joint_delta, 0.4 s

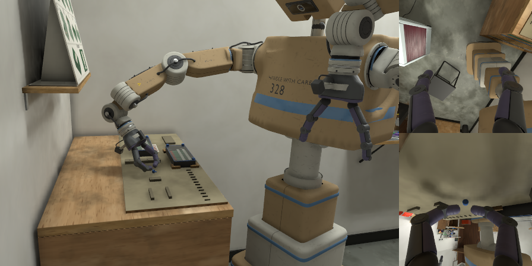R joints 87 20 -143 37 -47 78 -91, 423 -286 23, -36 53 -77, -83 -56 0, 18, tips 0 -18 130, 0 17 131. L joints 140 40 -112 136 -71 33 -86, 279 254 233, 0 0 -100, 0 -100 0, 126, tips 0 75 146, 0 -74 147. Torso joints 500. Base. Camera 893 618 413, -57 -79 -25, -82 58 4

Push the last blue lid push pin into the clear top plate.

R481495498481519503510501t500500500i500500500 L500500500499500500499500 B500500500
